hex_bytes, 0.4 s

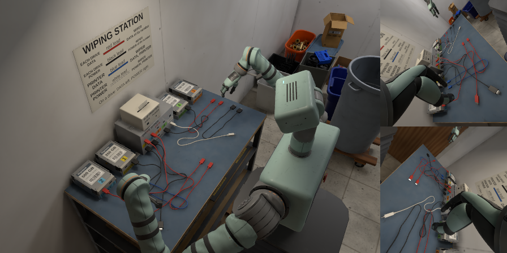R 168 898 1087, -9 98 15, -84 1 -54, 19, tips 12 17 104, 12 61 105, 6 36 62. L -162 901 564, -17 99 2, -13 0 -99, 11, tips 13 -23 104, 13 -56 105, 5 -37 62. Base. Camera 1132, 0 71 70, 100 0 0

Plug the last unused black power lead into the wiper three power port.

7F37E780B800800800C478008008008008008008008008008097E57F7800800800DC88008008008008008008008008007F351F800
